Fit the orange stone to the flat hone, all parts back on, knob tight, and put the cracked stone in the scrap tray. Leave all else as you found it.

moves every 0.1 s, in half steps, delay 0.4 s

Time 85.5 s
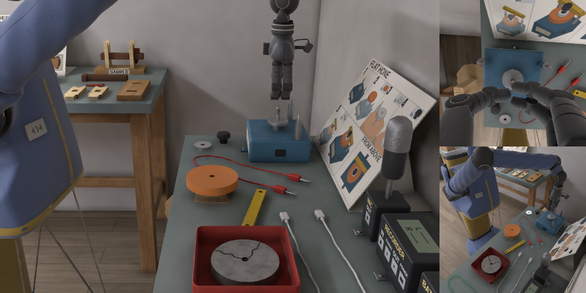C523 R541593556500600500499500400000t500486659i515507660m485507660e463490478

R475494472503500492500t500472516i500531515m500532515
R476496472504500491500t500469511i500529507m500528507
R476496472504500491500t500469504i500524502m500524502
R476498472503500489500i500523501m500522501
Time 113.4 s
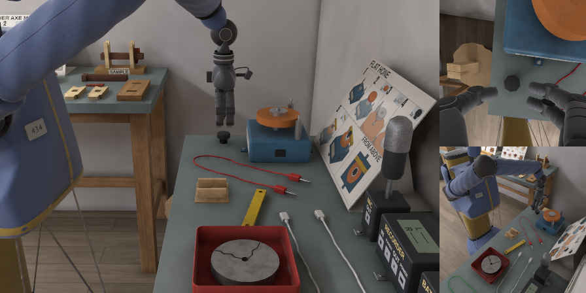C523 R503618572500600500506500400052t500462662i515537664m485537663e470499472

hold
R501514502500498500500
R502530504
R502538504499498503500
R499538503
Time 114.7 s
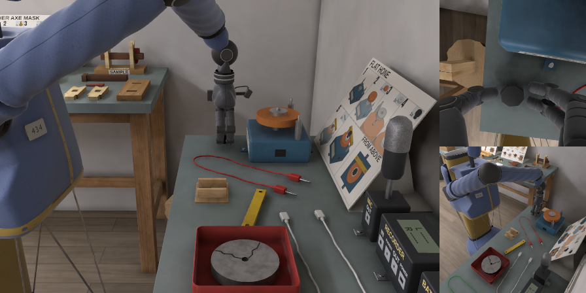C523 R503630572499600500508500400052t500462662i515537664m485537663e475507473

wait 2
Rt500501499i500497499m500497499
Ri500495500m500494499
Ri500495500
Rt500496502i500495500m500495500
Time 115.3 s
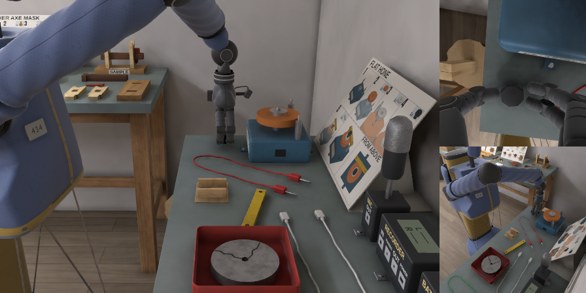C523 R503630572499600500508500400045t500466660i515534661m485534661e475507473

Ri500495500m500495500
Rt500496501i500495500m500495500
Ri500495500m500495500
Ri500495500m500495500
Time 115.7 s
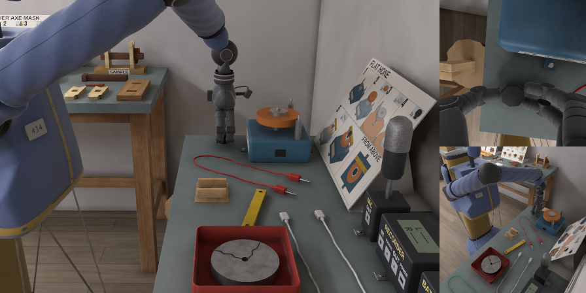C523 R503630572499600500508500400038t500467659i515528660m485528660e475507473

R498496501i500495500m500495500
R498480501i500495500m500495500
R501462502500498500500i500495500m500495500
R504440500500490500500t500505499i500498499m500498499
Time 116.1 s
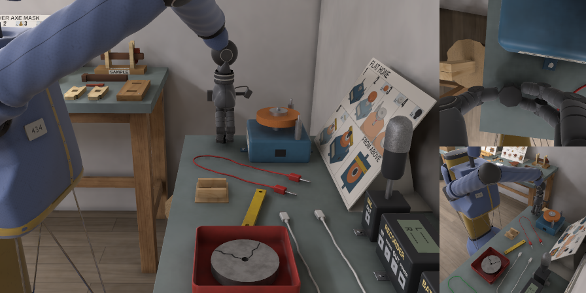C523 R503630572499600500508500400037t500463660i515523660m485522660e475507473

R512426496500480500500t500512496i500495497m500495497e468452498
R527416491500468500500t500518493i500491494m500491494
R541416484500460500500t500518493i500489494m500489494
R554422479500454500500t500516493i500488494m500488494
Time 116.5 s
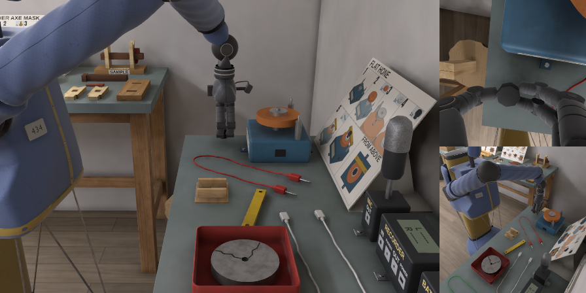C523 R503625572499600500510500401034t500462661i515519661m485518661e474505473

R563430474500450500500
R570440471500448500500
R577446470499448498500
R580456468499452498500
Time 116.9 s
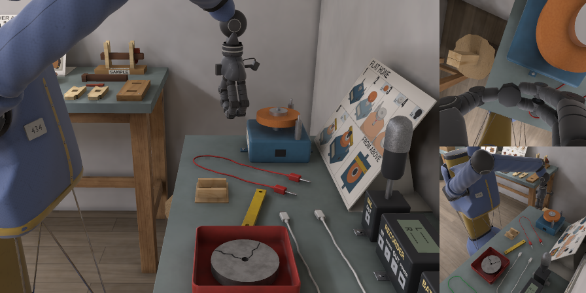C523 R510608569499600500535500406031t500465660i515519660m485518660e466494472

R578464469499458498500
R570478471500468500500
R560490476499478498500
R536508486499488498500
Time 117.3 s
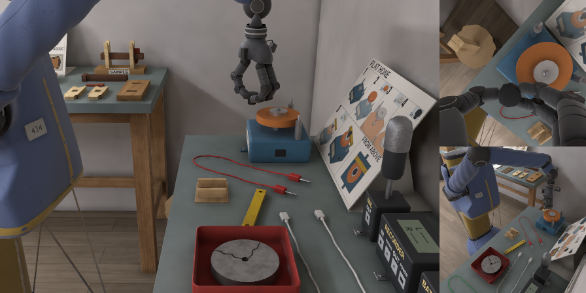C523 R526595562499600500568501427031t500466659i515519660m485518660e459486475

R512516496
R502512499
R498502501
hold
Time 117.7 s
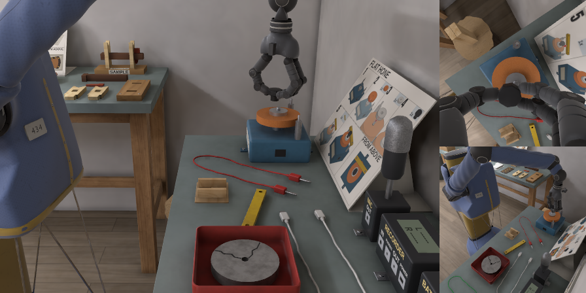C523 R541592556499600500582501443031t500466659i515519660m485518660e457484481

hold
hold
hold
hold
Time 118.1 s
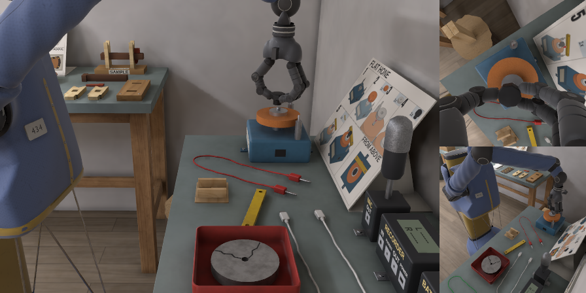C523 R542594556499600500582501443031t500466659i515519660m485518660e458485481

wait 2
R501498502
R503500501
R504500500
R504500498
R500504500
R498508501
R499510503
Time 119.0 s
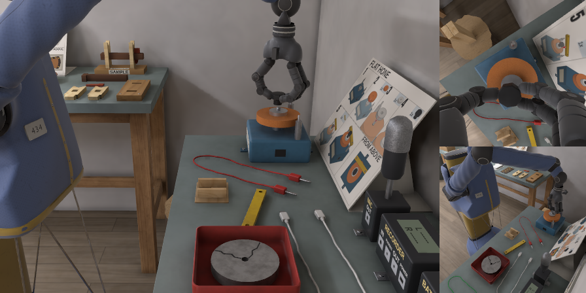C523 R542594556499600500582500443031t500466659i515519660m485518660e458486482

R498512501500506500500
R496508500500544500500
R495502498499584498500
R495502498499604498500
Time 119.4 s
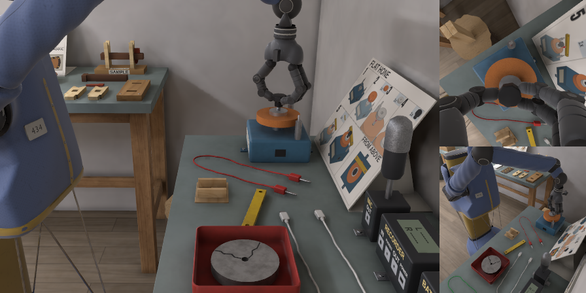C523 R543596555499600500582500443031t500466659i515519660m485518660e459486482

R495502498500608500500
R494500501500606500500
R494500501498604501500
R494502501498604501500
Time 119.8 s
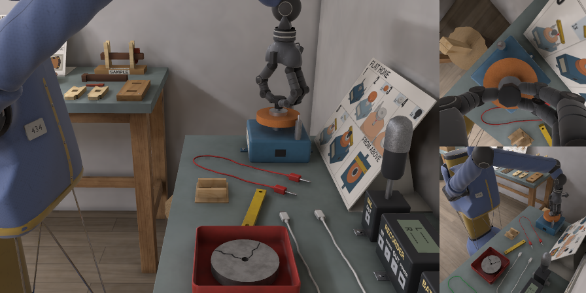C523 R543597555500600500561500420030t500466659i515519659m485518659e462490478

R495500503498604501500
R495500503498602501500
R495500503498600501500
R496500502500598500500e518528495
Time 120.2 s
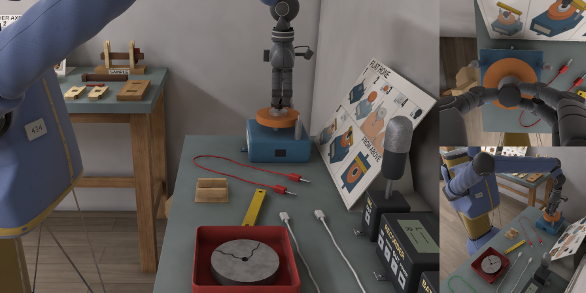C523 R542597555500600500486500401030t500465659i515518659m485518659e468497473

R496500502500596500500
R496500502498596501500
R497500504498596501500e510514506
R497500504498594501500e504504507
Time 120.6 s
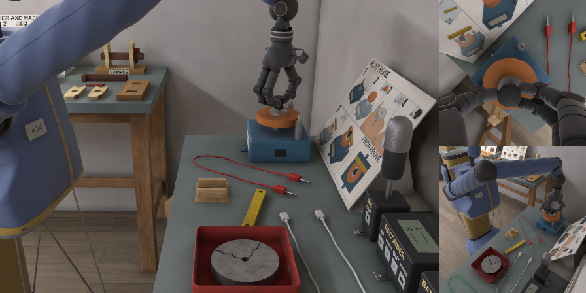C523 R541597555500600500421500438030t500465659i515518659m485518659e473504470

R498500501498594501500e504506507
R498500501500598500500e503504505
R498500501500598500500e503504505
R500500500500598500500e505506504
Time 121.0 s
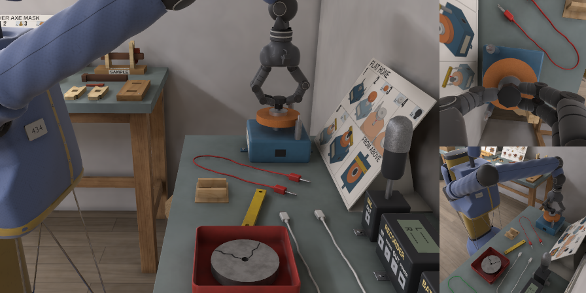C523 R541597556500600500400500505030t500466659i515519659m485518659e476508470

R500500500500598500500e505506506
R500500500500600500500e505506504
R500500500500600500500e505506504
R499500498498598501500e505506504
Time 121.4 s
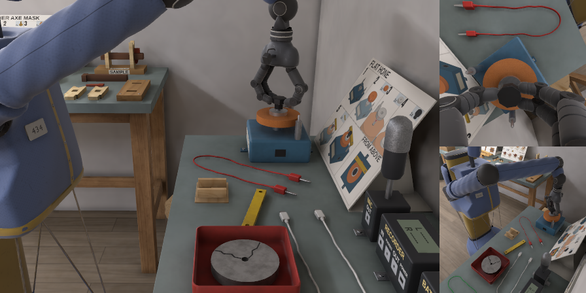C523 R541597557500600500428500569030t500466659i515519659m485518659e475508471

R499498498498598501500e503504505
R499496498499600498500e502502504
R499494498499598498500e501502502
R498492496500598500500e502502504
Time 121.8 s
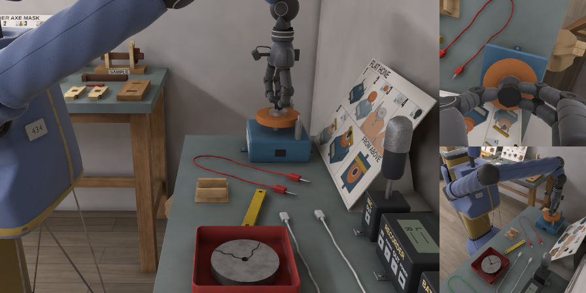C523 R542597558500600500493500600030t500466659i515519659m485518659e476508472

R498492496500598500500e499498503
R498490496500598500500e499498503
R496488497500578500500e502500504
R497490499500538500500
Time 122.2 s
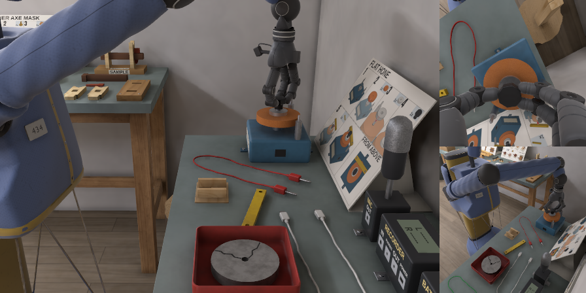C523 R543597557500600500562500579030t500466659i515519659m485518659e476508472

R496490500500510500500
hold
hold
hold
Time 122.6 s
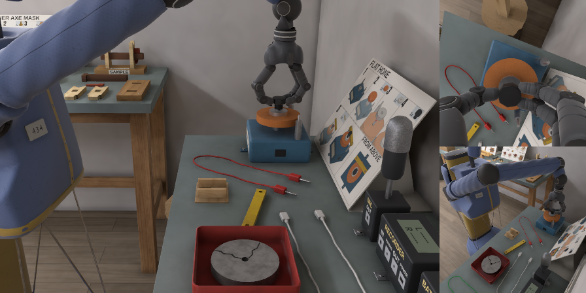C523 R543597557499600500597500523031t500466660i515519660m485519660e475507472

R496492500t500508497i500493497m500493497e497494508
R494494501t500499500i500499500m500499500e493490508
R492496502t500499502i500501500m500501500
R491500500500492500500t500497505i500502500m500502500
R494502501500456500500t500497506i500503499m500503499
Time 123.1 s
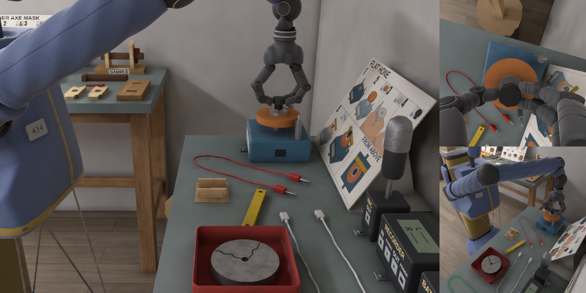C523 R543597556500600500598500519031t500466660i515519660m485519660e475507471

R496500502500418500500t500494509i500509499m500509499e488482508
R495500503500400500500t500499502i500514499m500515499
R496498502499398498500t500500497i500514499m500514499e480472514
R499500503500398500500t500503493i500507500m500507500
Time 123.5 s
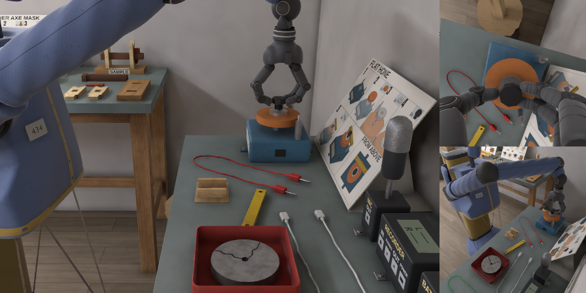C523 R543597556500600500598500521035t500464662i515522661m485522661e474506472

R499498503500400500500t500503492i500501500m500501500e478472518
R498498501502398499500i500498501
R498496501502394499500
R498498501500394500500e474468524
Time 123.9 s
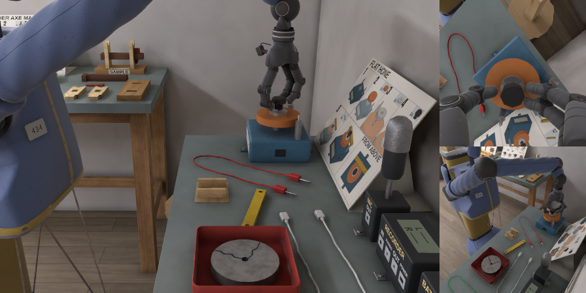C523 R542597556500600500563500578051t500461667i515535660m485534660e470500473

R499498503500396500500i500499500m500499501
R497496504500394500500
R498498501500390500500e470470529
R500498500501388497500
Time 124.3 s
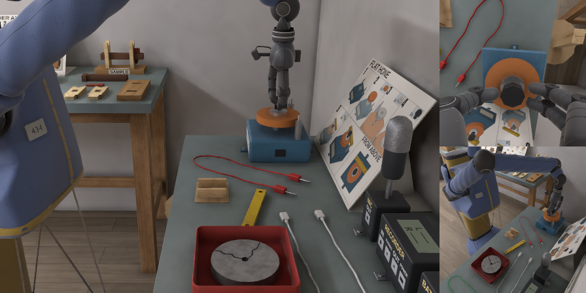C523 R542597556500600500490500599049t500464659i515536660m485535660e465493476

R498498501502390499500
R498498501500388500500e470476533
R499498503500388500500
R497496504502390499500
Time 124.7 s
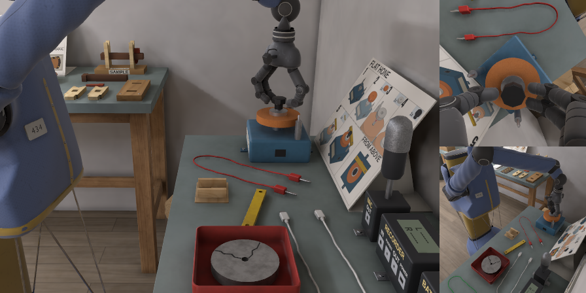C523 R542597556499600500421499561049t500464659i515535661m485535661e458485483

R498496501502390499500
R499498498502392499500e471482540
R498500501500402500500
R496496502500416500500e486494525
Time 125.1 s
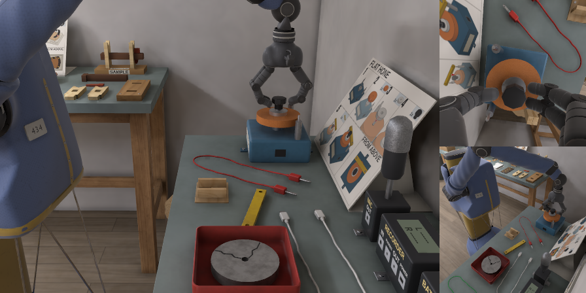C523 R543598556499600500400499492048t500464659i515535660m485534661e451479490

R499496503502420499500e498500505
R500498500502420499500e506504495
R499500498500422500500e507504496
R498498501500420500500e506504499
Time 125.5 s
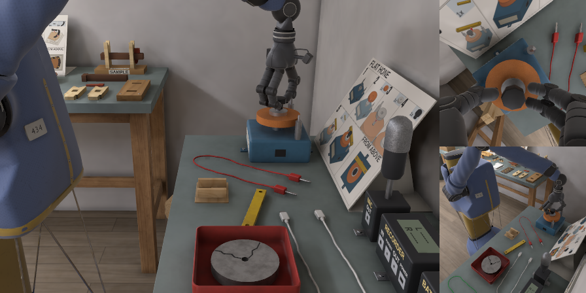C523 R542597556499600500444500417048t500464659i515535660m485534661e444475498

R497496504500420500500e507506496
R496496502500420500500e504504500
R498498501500422500500e505504502
R498498501500422500500e508506498
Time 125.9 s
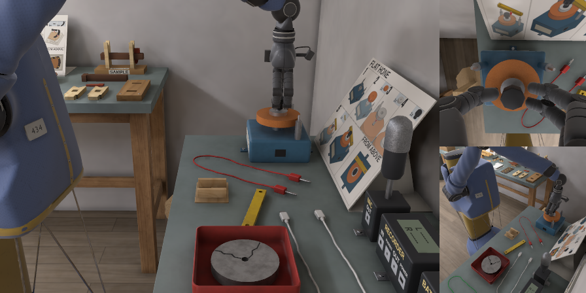C523 R543597556500600500501500400048t500464659i515535660m485534661e443474499

R498498501500426500500
R498498501500454500500e501504506
R497496504500484500500
R498498501
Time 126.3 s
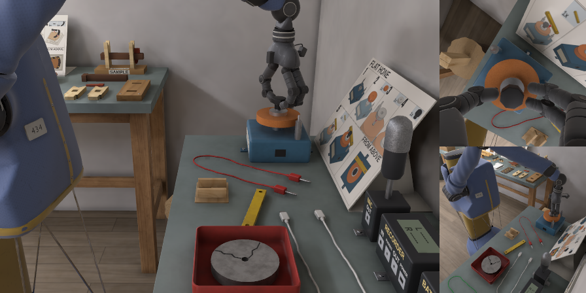C523 R542597556500600500558500418048t500464659i515535660m485534661e443474498

hold
hold
hold
Rt500504500i500495500m500495500
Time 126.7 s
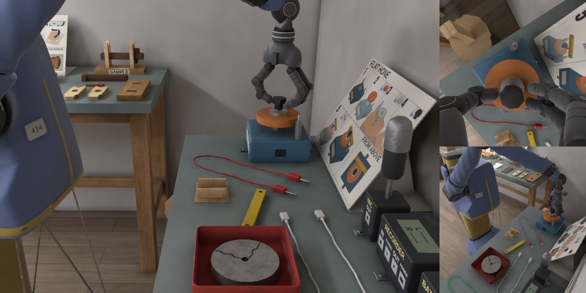C523 R542597556500600500583500444048t500464659i515535660m485534661e442474499

R498498501500498500500e512508492
Rt500504500e516508487
R498498501500500500500i500495500m500494500
Rt500501500i500495500m500494500
Ri500495500
Ri500495500m500494500
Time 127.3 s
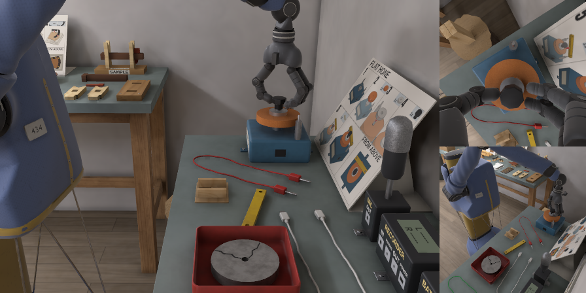C523 R542597556500600500583500444043t500467659i515532660m485531661e443474498

R498498501499508498500i500495500m500499500
R498498501499548498500i500495500
R499498503500590500500i500495500m500500499
R499498503500608500500t500507498i500496498m500493497
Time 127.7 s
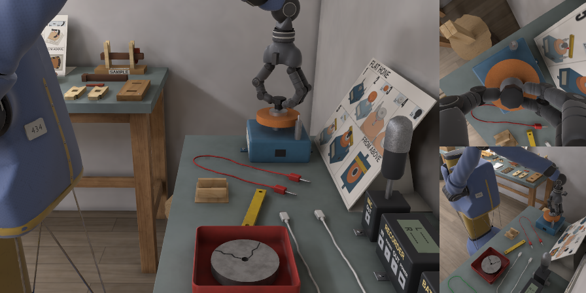C523 R542597556500600500583500444036t500467659i515527660m485526661e444474497

R496498502500612500500t500513495i500492496m500487495
R495498503500612500500t500518492i500490494m500483493
R495496503500612500500
R495496503500614500500t500517493i500488495m500482493
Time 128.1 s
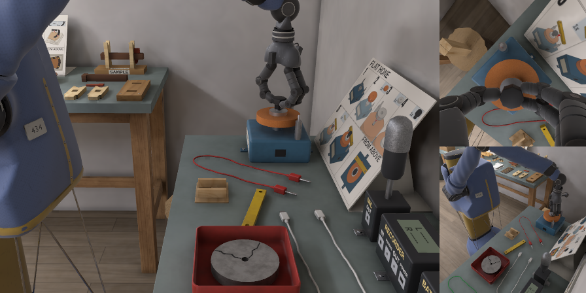C523 R543597556500600500559500419034t500467659i515522661m485526661e447476494

R496496505500612500500t500516493
R496496506498612501500
R496496506498610501500i500488494m500482492
R497496508500600500500
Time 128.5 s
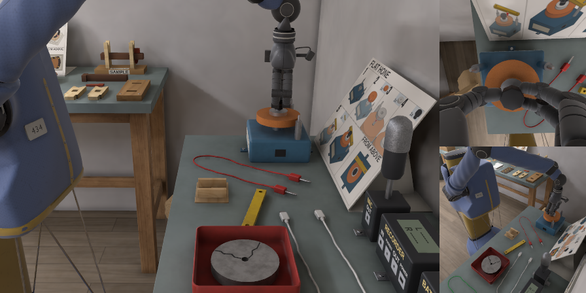C523 R543598556500600501479501402030t500470658i515521660m485525661e454482485

R499496507499588498500e521526494
R499496507498586501500
R500496509498594501500e524530499
R502496508500602500500e526534494
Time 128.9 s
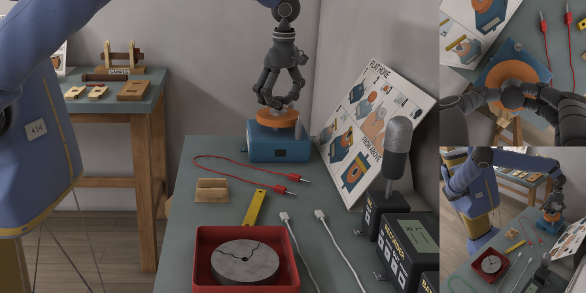C523 R542598556500600501413500451030t500471659i515521660m485526661e462489478

R502496508500604500500e527536495
R502496508498604501500e526536498
R504496507498602501500e525534501
R505496506498602501500e522534500
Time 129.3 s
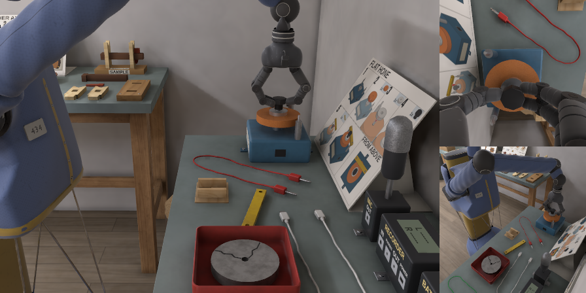C523 R542598555500600500402500518030t500471659i515521660m485526661e467495475

R505496506500602500500e522534500
R506496504500600500500e519528502
R506496504498596501500t500516492m500483493
R505496502498594501500e513520507
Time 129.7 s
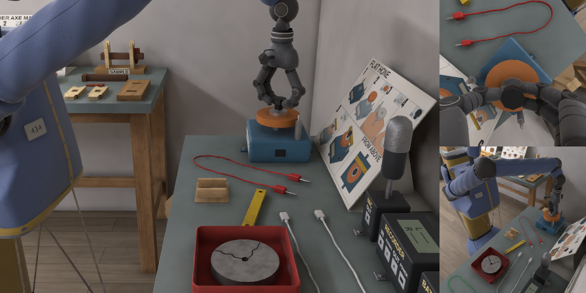C523 R542598556500600500442500582030t500471659i515521660m485526661e472502472

R505496502500594500500e505508506
R506496499500594500500e501502506
R506496499500594500500e502502508
R505496497500592500500e503504505
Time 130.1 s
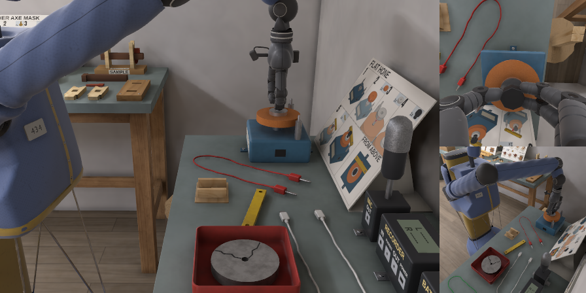C523 R541598556500600500513500599030t500471659i515521660m485525661e476508470

R504496498500594500500e502504504
R503496496500580500500e502502504
R503496496500544500500
hold
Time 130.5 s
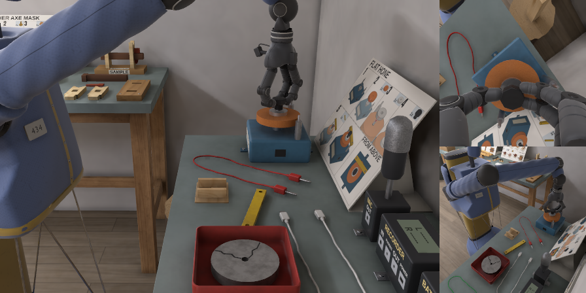C523 R542598557500600500574500567030t500471659i515521660m485525661e476508470

hold
hold
hold
Rt500510496i500493497m500490496e497496499
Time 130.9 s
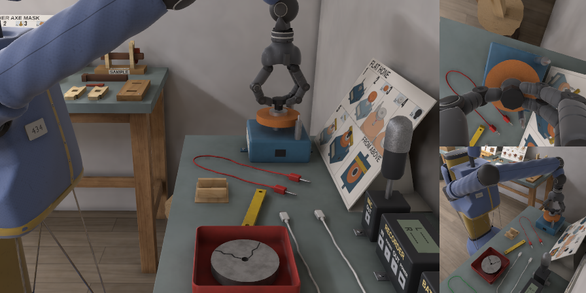C523 R542598557500600500598500519030t500471659i515521660m485525661e476508471

Rt500502499i500499499m500498499
Rt500499500i500501500m500501500e496494502
R500496496501494502500t500498500i500502500m500502500
R500496496503458501500t500497500i500503500m500503500
R501498497502418499500t500494501i500508500m500506500e487482505
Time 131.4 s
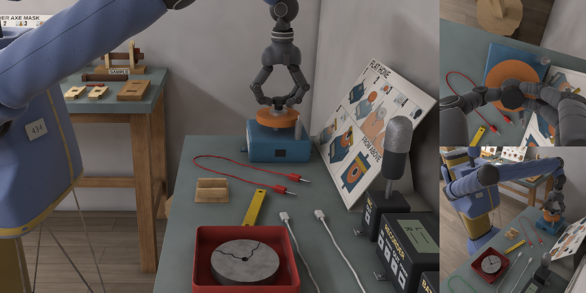C523 R542598557500600500598500519030t500470659i515521660m485525661e476508471

R499496498502398499500t500492502i500513499m500509499
R497496504500396500500t500494502i500513499m500506499
R499498503499396498500t500500499i500506500e480470519
R497500504500398500500i500501500
